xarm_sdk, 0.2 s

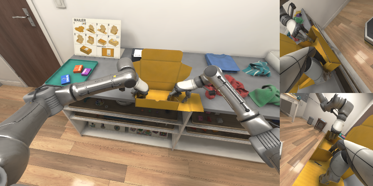R 646 -126 28, -5 19 -98, 0 98 19, 48, tips 11 7 134, 16 95 136, 7 47 80, -11 44 71. L 632 101 30, 20 29 -94, -9 96 28, 4, tips 16 -36 133, 18 -64 134, 7 -48 74, -11 -46 66. Base. Head 9 46. Camera 132 12 591, 69 10 -72, 15 -99 0
right.set_servo_cartesian([645.8, -125.7, 27.6, 168.9, -3.0, -179.2])
right.set_gripper_position(390)
right.move_thumb(11.5, 7.2, 133.8)
right.move_index(16.4, 94.7, 135.7)
right.move_middle(6.8, 47.1, 79.6)
right.move_ring(-11.2, 43.8, 71.1)
left.set_servo_cartesian([632.0, 101.3, 30.5, 163.6, 12.2, -178.5])
left.set_gripper_position(34)
left.move_thumb(16.2, -35.6, 132.8)
left.move_index(17.7, -64.0, 134.0)
left.move_middle(7.3, -47.9, 74.4)
left.move_ring(-11.0, -45.8, 66.2)
base.move(0.0, 0.0, 0.0)
head.move(8.5, 45.8)

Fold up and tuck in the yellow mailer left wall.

right.set_servo_cartesian([645.7, -127.6, 16.7, 169.7, -5.0, -179.6])
right.set_gripper_position(391)
right.move_thumb(11.9, 6.9, 133.8)
right.move_index(16.4, 94.9, 135.7)
right.move_middle(6.6, 46.5, 80.2)
right.move_ring(-10.3, 43.5, 71.0)
left.set_servo_cartesian([633.2, 101.4, 29.1, 163.7, 12.1, -178.4])
left.set_gripper_position(32)
left.move_thumb(16.3, -35.5, 132.3)
left.move_index(17.9, -63.6, 133.4)
left.move_middle(7.3, -47.5, 74.0)
left.move_ring(-11.1, -45.6, 66.6)
base.move(0.0, -0.1, 0.0)
